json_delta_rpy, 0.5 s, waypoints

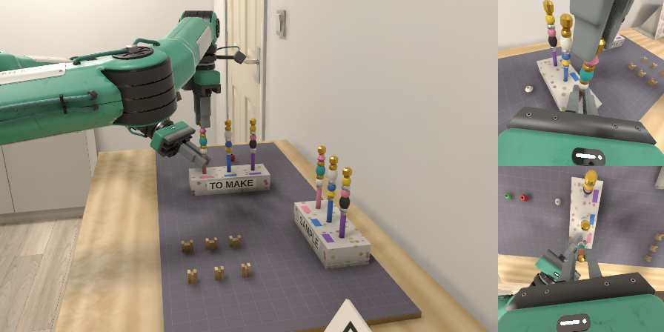R 594 143 183, 0 0 -100, 28 -96 0, 23. L 592 144 84, 69 -55 -47, -62 -78 0, 9. Base. Camera 497 -869 450, 19 92 -35, 98 -20 0

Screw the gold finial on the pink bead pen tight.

{"right": {"position": {"x": -0.2, "y": -0.5, "z": -0.8}, "rotation": {"roll": 0.0, "pitch": 0.2, "yaw": 36.4}, "grip": 0.00}, "left": {"position": {"x": 0.0, "y": 0.0, "z": -0.1}, "grip": 0.00}}
